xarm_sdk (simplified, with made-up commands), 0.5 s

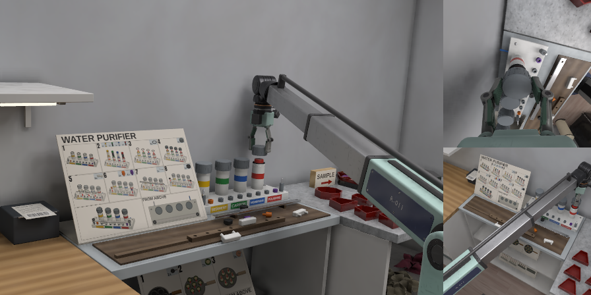R 992 -351 181, 0 0 -100, -97 -26 0, 55. Base. Camera -327 943 495, 75 -64 -17, -64 -77 6
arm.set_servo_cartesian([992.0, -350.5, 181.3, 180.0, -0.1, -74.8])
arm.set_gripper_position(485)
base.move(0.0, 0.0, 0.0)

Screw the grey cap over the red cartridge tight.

arm.set_servo_cartesian([992.4, -349.7, 152.7, 180.0, -0.1, -74.8])
arm.set_gripper_position(398)
base.move(-0.2, 0.0, 0.0)
